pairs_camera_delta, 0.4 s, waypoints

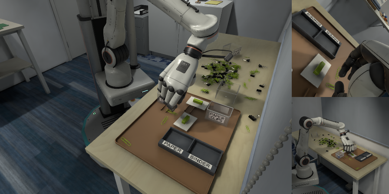R 116 33 686, -9 72 69, -59 51 -62, 3, tips 24 49 155, 25 85 157, 9 62 105, -14 57 94, -30 56 85. Camera 507, -3 -78 -62

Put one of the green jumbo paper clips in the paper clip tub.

position x=-8 y=+35 z=+36 rotation rx=-0.5 ry=-0.4 rz=+0.6 grip=-1 thumb thumb_x=+0 thumb_y=+0 thumb_z=-1 index index_x=+0 index_y=+0 index_z=+0 middle middle_x=-1 middle_y=+0 middle_z=+0 ring ring_x=+0 ring_y=+0 ring_z=+0 little little_x=+0 little_y=+0 little_z=+0
